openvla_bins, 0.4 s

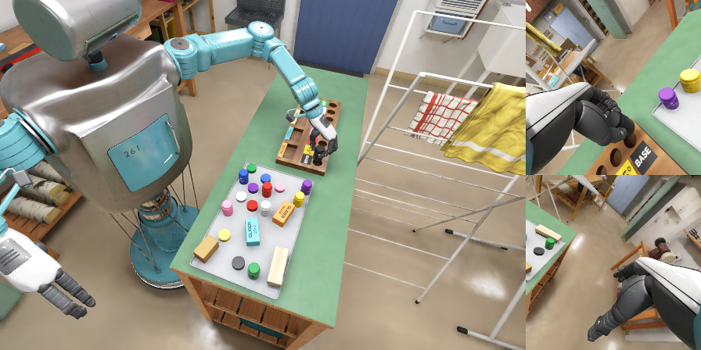R -341 188 458, -4 63 78, 81 48 -34, 96, tips 15 -12 123, 21 106 124, 4 106 125. L 205 -89 952, -4 64 77, -85 -43 30, 27, tips 15 -25 124, 25 -67 125, 6 -68 125. Base. Camera 797, 4 -63 -78

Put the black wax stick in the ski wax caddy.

128 128 128 128 128 128 255 128 128 128 128 128 128 128 128 128 136 136 162 128 125 125 34 128 128 128 128 128 128 128 128 128 128 128 128
